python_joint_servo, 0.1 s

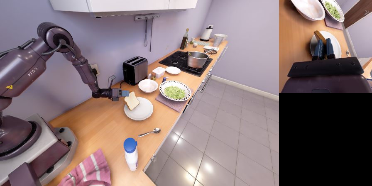R joints 9 56 8 118 -145 69 -57, 460 -108 1006, 76 -55 -33, -20 -69 70, 10. Camera 138 -433 1432, 60 42 -68, 57 -82 0
arm.servo_j([0.153, 0.976, 0.139, 2.067, -2.537, 1.209, -0.992])
arm.gripper.move(0.010)

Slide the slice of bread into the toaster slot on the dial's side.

arm.servo_j([0.217, 0.910, 0.178, 2.095, -2.542, 1.146, -0.889])
